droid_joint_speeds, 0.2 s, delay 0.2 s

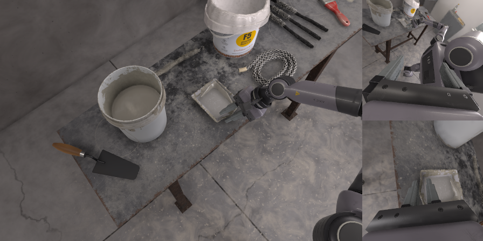R joints 85 124 -106 102 -53 38 -104, 280 -603 28, 67 14 -73, 65 -58 49, 21. L joints 102 28 -37 84 -43 98 2, 318 89 478, -32 -78 -54, -93 14 35, 94. Torso joints 343. Camera 299 -202 819, 15 -41 -90, -98 -17 -8

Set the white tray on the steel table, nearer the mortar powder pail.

[0.07, 0.17, 0.11, 0.17, -0.20, 0.12, 0.19, 0.71, -0.06, 0.04, 0.01, 0.08, 0.00, -0.03, 0.00, 0.00, 0.019]
